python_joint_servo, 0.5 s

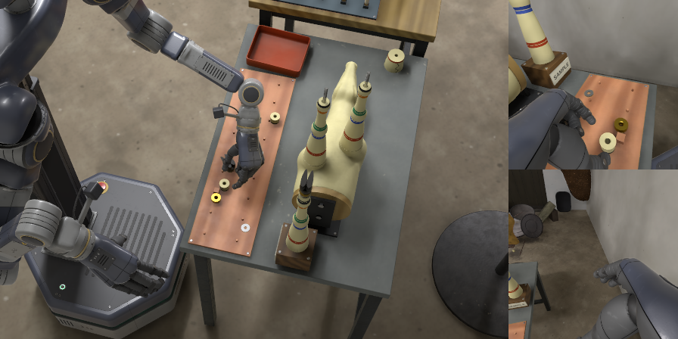R joints 99 43 -48 132 67 -100 42, 351 -337 442, 25 43 -87, 87 -50 0, 96, tips 15 -12 123, 21 106 124, 4 106 125, -13 107 122, -28 104 102. L joints 45 23 -65 58 73 -63 -50, 414 78 51, -38 -33 -87, -65 76 0, 28, tips 15 -17 124, 15 -76 125, 6 -43 74, -10 -40 66, -21 -39 60. Torso joints 678. Base. Camera 685 -826 1847, -11 46 -88, 97 25 1
right.servo_j([1.733, 0.743, -0.831, 2.310, 1.174, -1.750, 0.725])
right.gripper.move(0.096)
right.move_thumb(0.015, -0.012, 0.123)
right.move_index(0.021, 0.106, 0.124)
right.move_middle(0.004, 0.106, 0.125)
right.move_ring(-0.013, 0.107, 0.122)
right.move_little(-0.028, 0.104, 0.102)
left.servo_j([0.783, 0.399, -1.136, 1.011, 1.266, -1.106, -0.875])
left.gripper.move(0.028)
left.move_thumb(0.015, -0.017, 0.124)
left.move_index(0.015, -0.076, 0.125)
left.move_middle(0.006, -0.043, 0.074)
left.move_ring(-0.010, -0.040, 0.066)
left.move_little(-0.021, -0.039, 0.060)
torso.move(0.678)
base.move(0.000, 0.000, 0.000)

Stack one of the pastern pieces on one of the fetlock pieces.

right.servo_j([1.735, 0.739, -0.834, 2.310, 1.171, -1.749, 0.722])
left.servo_j([0.767, 0.400, -1.160, 0.963, 1.302, -1.061, -0.910])
left.gripper.move(0.020)
left.move_thumb(0.015, -0.022, 0.124)
left.move_index(0.015, -0.071, 0.125)
left.move_middle(0.006, -0.044, 0.073)
torso.move(0.679)
